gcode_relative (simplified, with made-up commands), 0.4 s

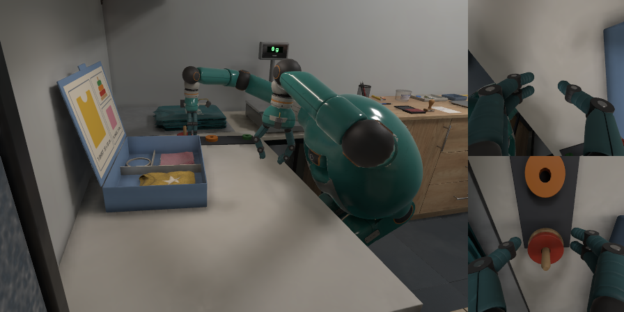R 576 -342 814, 1 0 -100, 7 100 0, 76, tips 0 -47 146, 12 45 146, -12 46 147. L 409 170 901, 9 1 -100, 88 -47 7, 35, tips 0 27 145, 12 -26 146, -12 -26 146. Base. Camera 732 903 1243, -25 -88 -40, -97 26 4

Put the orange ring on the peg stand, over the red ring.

T1 G91 G1 X-47.1 Y5.9 Z2.5 A0.0 B0.0 C0.0 S76.1
T2 G91 G1 X0.0 Y0.0 Z0.0 A0.0 B0.0 C0.0 S35.5
